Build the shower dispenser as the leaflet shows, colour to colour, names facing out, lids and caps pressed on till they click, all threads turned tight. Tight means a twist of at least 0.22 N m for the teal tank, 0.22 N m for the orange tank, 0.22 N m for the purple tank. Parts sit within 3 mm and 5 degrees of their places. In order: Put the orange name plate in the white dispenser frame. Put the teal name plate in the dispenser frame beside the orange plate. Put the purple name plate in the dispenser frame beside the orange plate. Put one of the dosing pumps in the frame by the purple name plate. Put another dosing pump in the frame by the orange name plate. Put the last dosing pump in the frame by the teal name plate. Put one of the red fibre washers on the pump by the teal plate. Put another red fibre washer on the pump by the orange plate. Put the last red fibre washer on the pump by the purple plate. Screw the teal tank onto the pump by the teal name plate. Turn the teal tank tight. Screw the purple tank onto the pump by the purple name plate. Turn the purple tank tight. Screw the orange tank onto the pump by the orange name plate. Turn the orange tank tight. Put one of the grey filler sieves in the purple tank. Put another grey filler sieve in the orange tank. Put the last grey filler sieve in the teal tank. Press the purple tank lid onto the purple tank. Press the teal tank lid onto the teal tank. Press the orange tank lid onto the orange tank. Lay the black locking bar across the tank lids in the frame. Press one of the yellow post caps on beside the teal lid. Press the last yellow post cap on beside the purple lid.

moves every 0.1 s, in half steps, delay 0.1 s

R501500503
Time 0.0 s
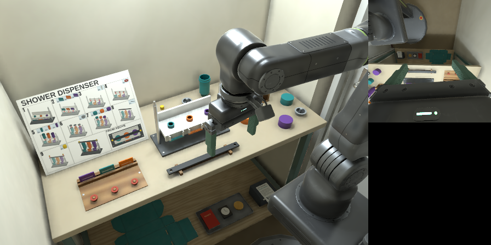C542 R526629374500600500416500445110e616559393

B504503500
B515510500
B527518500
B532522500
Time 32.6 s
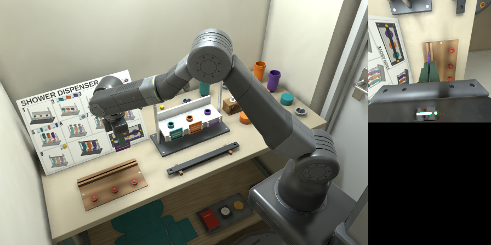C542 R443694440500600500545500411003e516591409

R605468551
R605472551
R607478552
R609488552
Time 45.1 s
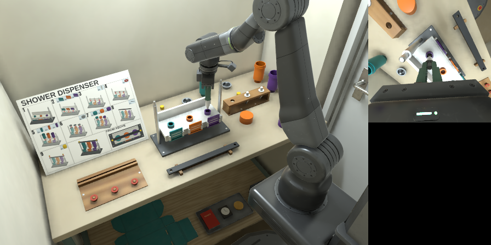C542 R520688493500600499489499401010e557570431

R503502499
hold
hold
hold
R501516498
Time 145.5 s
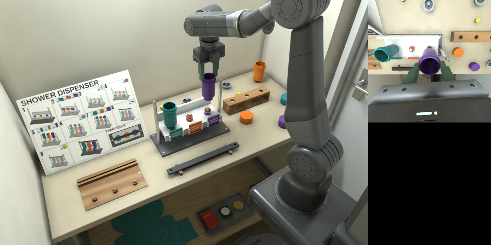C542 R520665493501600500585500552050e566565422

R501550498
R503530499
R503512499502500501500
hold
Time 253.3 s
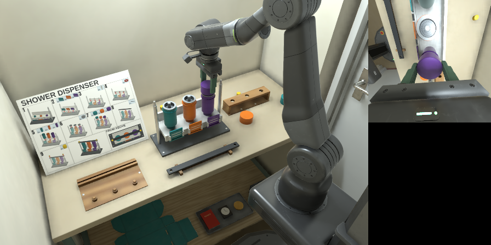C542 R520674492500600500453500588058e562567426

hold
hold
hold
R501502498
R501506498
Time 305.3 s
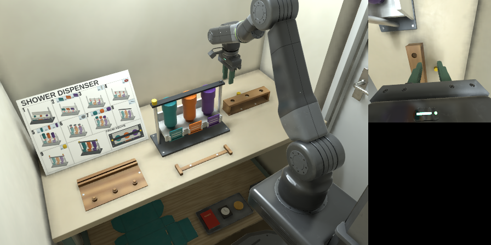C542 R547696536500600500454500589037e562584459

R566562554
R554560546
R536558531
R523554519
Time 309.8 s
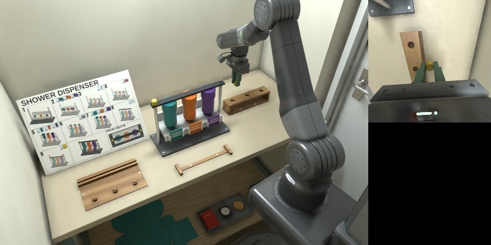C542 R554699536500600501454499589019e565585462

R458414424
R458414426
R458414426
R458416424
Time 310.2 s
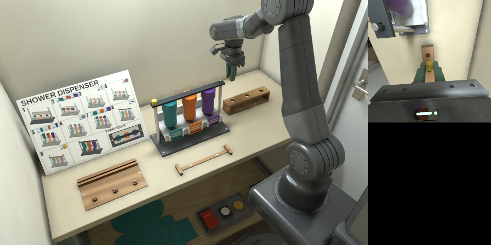C542 R545681520500600501455500589019e566573444

R460418427
R465430437
R471448448
R480484461
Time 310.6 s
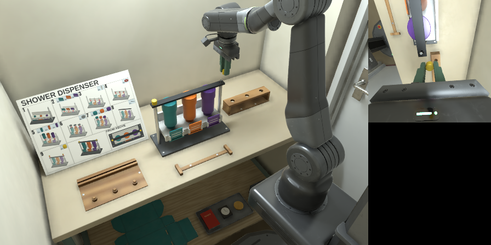C542 R535663504500600500455500589019e570565426

R486514472
R493528485
R498524495
hold
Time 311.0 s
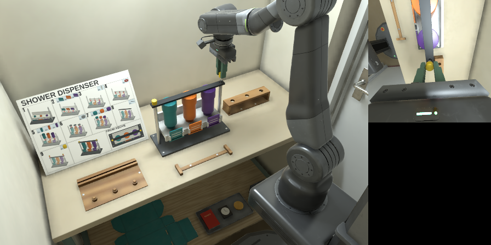C542 R533665499500600500455500589019e569565424

hold
hold
R501500498
hold
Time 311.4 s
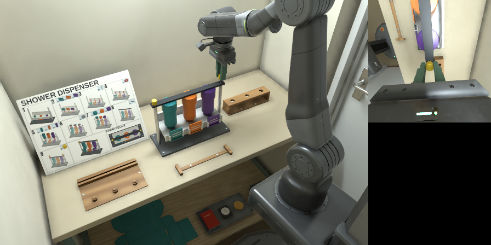C542 R532666499500600500455500589019e569565425

hold
hold
hold
R503498499
hold
hold
R503500499
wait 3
R501502498
R501506496
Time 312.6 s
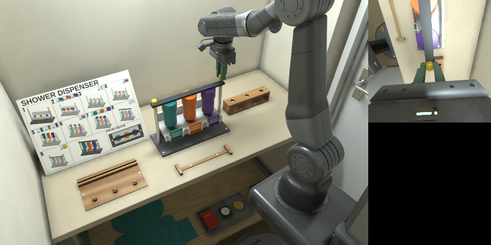C542 R533667499500600500455500589019e569565425

R501508496
R501508498
R500508500
R501510498
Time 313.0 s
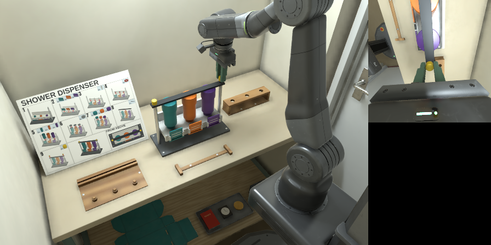C542 R533669499500600500455500589019e568565426

R501510498
R503508499
R503508499
R501510498
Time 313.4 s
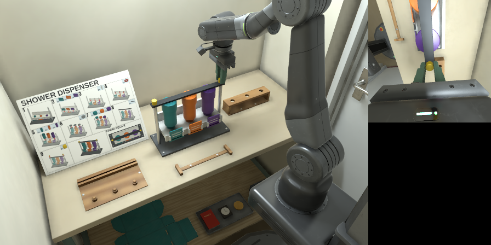C542 R533671499500600500455500589019e568566427

R501512498
R501516498
R501520498
R501522498
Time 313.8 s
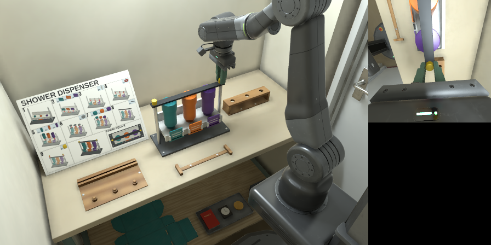C542 R533671499500600501455499589019e567566427

R500500500
hold
hold
hold
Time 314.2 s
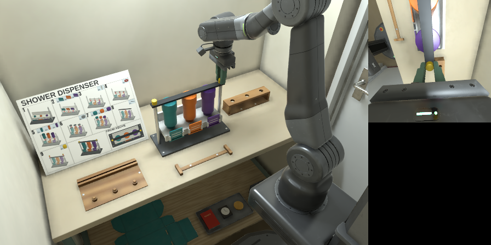C542 R533671499500600500455500589019e567566427

hold
hold
R501500498500500500515
hold
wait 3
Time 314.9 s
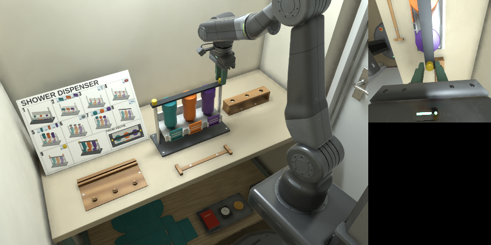C542 R532671499500600500455500589034e567566427

hold
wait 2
R501480498
R501458496500500500536
R503444492
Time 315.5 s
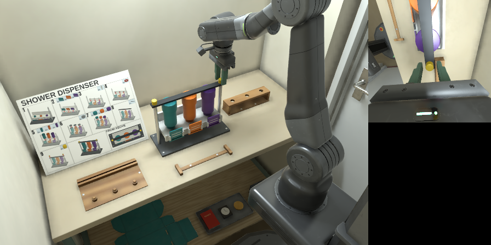C542 R532668499500600500455500589034e569565425

R502440488
R500442477
R498448463
R497458446
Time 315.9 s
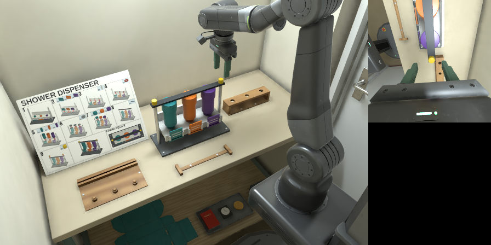C542 R532656495500600500455500589070e573562418

R499466434
R499474434
R499482441
R498490457
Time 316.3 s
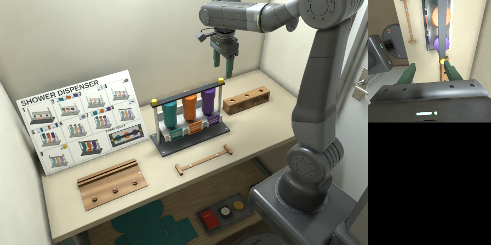C542 R532650484500600500455500589070e578560410

R498494474
R500496487
hold
hold
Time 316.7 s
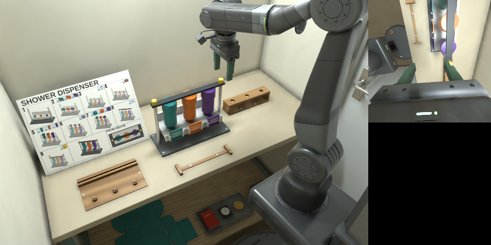C542 R532648477500600500455500589070e581559405

hold
hold
hold
hold
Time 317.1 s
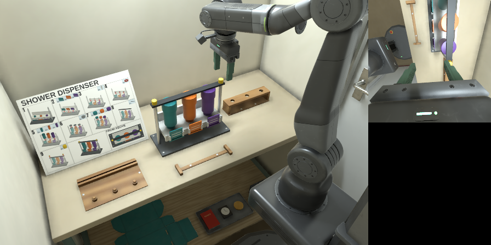C542 R531648477500600500455500589070e581559406

hold
hold
hold
hold
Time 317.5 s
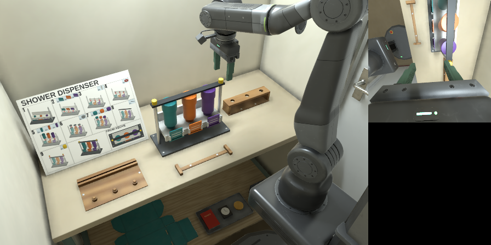C542 R531648477500600500455500589070e581559406

done
